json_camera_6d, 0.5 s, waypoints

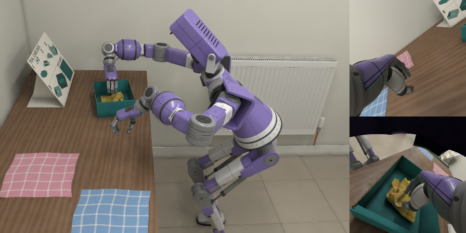R -333 -145 2022, -6 84 54, 24 53 -81, 21, tips 15 29 124, 21 65 125, 4 65 125, -13 65 122. L -223 59 1594, -19 84 51, 98 11 18, 27, tips 15 -26 124, 21 -68 125, 4 -68 126, -13 -68 121. Base. Camera 1051, 6 -84 -54
{"right": {"position": [-0.333, -0.145, 2.022], "rotation": [0.969, -0.077, 0.234, 0.238, 0.534, -0.811], "gripper": 0.021, "thumb": [0.015, 0.029, 0.124], "index": [0.021, 0.065, 0.125], "middle": [0.004, 0.065, 0.125], "ring": [-0.013, 0.065, 0.122]}, "left": {"position": [-0.223, 0.059, 1.594], "rotation": [-0.095, -0.537, 0.838, 0.976, 0.114, 0.184], "gripper": 0.027, "thumb": [0.015, -0.026, 0.124], "index": [0.021, -0.068, 0.125], "middle": [0.004, -0.068, 0.126], "ring": [-0.013, -0.068, 0.121]}, "base": [0.000, 0.000, 0.000]}

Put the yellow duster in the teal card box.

{"right": {"position": [-0.330, -0.170, 1.999], "rotation": [0.969, -0.077, 0.233, 0.238, 0.533, -0.812], "gripper": 0.021, "thumb": [0.015, 0.028, 0.125], "index": [0.021, 0.065, 0.125], "middle": [0.004, 0.065, 0.125], "ring": [-0.013, 0.065, 0.121]}, "left": {"position": [-0.223, 0.059, 1.593], "rotation": [-0.095, -0.537, 0.838, 0.976, 0.115, 0.184], "gripper": 0.027, "thumb": [0.015, -0.026, 0.124], "index": [0.021, -0.068, 0.125], "middle": [0.004, -0.068, 0.126], "ring": [-0.013, -0.067, 0.122]}, "base": [0.000, 0.000, 0.000]}
